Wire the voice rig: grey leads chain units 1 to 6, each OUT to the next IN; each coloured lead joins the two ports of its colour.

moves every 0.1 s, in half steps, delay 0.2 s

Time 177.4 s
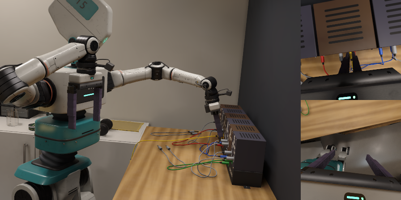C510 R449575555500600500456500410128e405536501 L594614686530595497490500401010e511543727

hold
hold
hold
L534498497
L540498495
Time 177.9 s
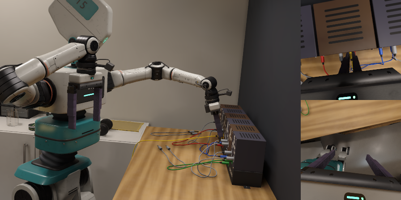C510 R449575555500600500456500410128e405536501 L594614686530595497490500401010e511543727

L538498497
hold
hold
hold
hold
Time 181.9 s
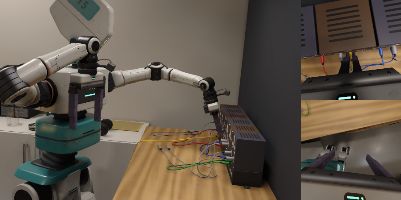C510 R449575555500600500456500410128e405536501 L595614686534594496490500401011e509544730

L496494501
L485482503500498500500
L466464503501492502500
L438442497499480503500
L417436490501460504500e477478520
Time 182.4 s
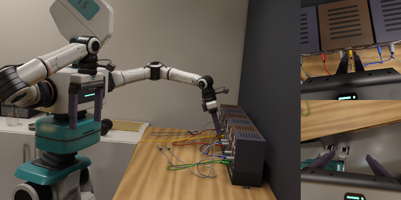C510 R449575555500600500456500410128e405536501 L591610686534594497492500400020e507543733

L404454481500434507500e493472500
L402476473498414511500e508472483
L405490468496408512500e517476472
L410496468495408510500e518476469
L415500469494414509500e514478474
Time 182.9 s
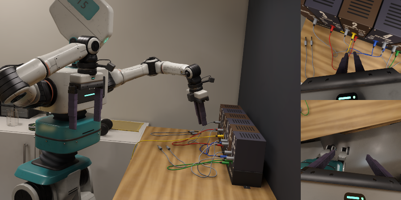C510 R449575555500600500456500410128e405536501 L566599681524596514553499415020e506537733

L430500474493428507500
L452500481494450506500
L472502490498470504500
L488502496499486503500
hold
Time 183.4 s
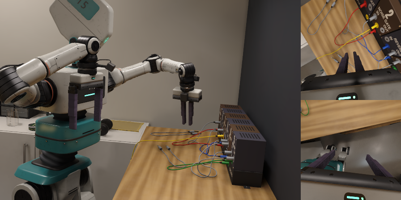C510 R449575555500600500456500410128e405536501 L550599675509598519591500458020e508534728

hold
hold
B500500507
B500500521
L501500502 B500500538
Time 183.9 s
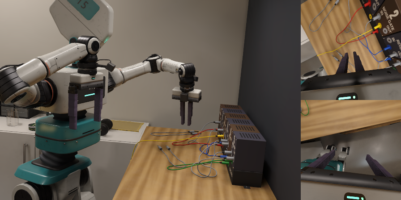C510 R450575555500600500457500410128e406536501 L549599676508598520592501460020e507534729

L501500504 B500500552
R501500502 B500500561
R501500502 B500500565
B500500565
B500500559
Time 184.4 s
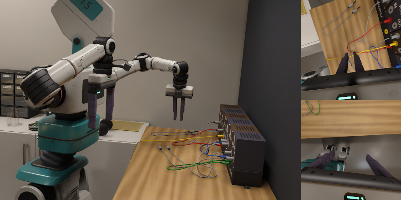C510 R465575564500600500475500403128e433536502 L538599703504598521598500479020e487534746

B500500548
B500500534
B500500518
R499500498 L501500497
hold
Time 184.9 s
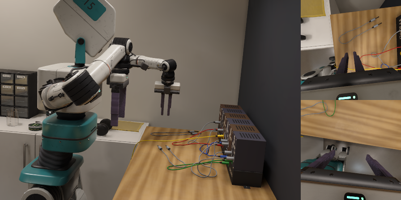C510 R476575574500600500491500400128e454536508 L525599723501598521600500495020e467534757

hold
L500500500
R500500500
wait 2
L499500498500498500500
L490504492499490498500
L481510481497476499500
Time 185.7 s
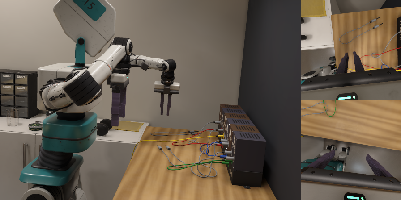C510 R476575574500600500491500400128e454536508 L525599722501598521600500495020e468534757

L465516468494456499500
L450522456493438497500
L441526450492428498500
L440526448491424497500e490504507
L442528447492424495500e487502509
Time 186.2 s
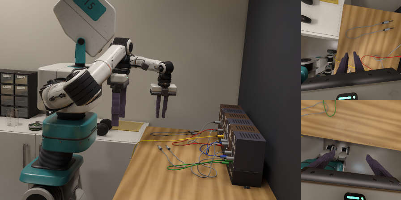C510 R476575574500600500491500400128e454536508 L516603714495599516594499534020e467535758

L440530448494424494500
L446538454494428494500
L457544463494436494500
L476540478495456496500
L493532493499478498500
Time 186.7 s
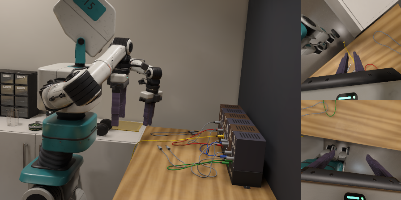C510 R476575574500600500491500400128e454536508 L500612701493600505550499586020e464538760

L500518500500492500500
hold
hold
hold
hold
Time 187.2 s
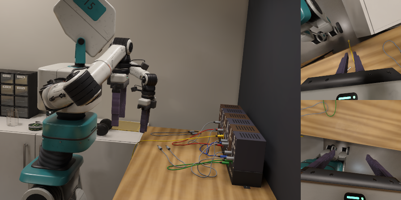C510 R476575574500600500491500400128e454536508 L498618699493600503536500593020e464540761

L500508500500496500500
L498518501499492498500
L498532501499490498500
L498544501499488498500
L498550501499490498500
L498546501499492498500
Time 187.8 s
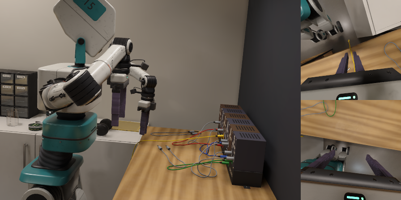C510 R476575574500600500491500400128e454536508 L498623699494600502530500595020e464542761

L498534501
L500520500
L500510500
hold
hold
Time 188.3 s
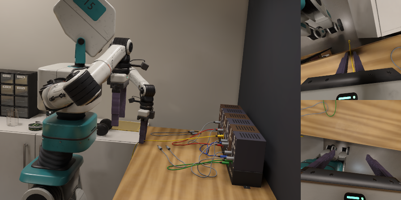C510 R476575574500600500491500400128e454536508 L498633699495600501525501597020e465545761

hold
L500498500500500500479
hold
L500500500
hold
hold
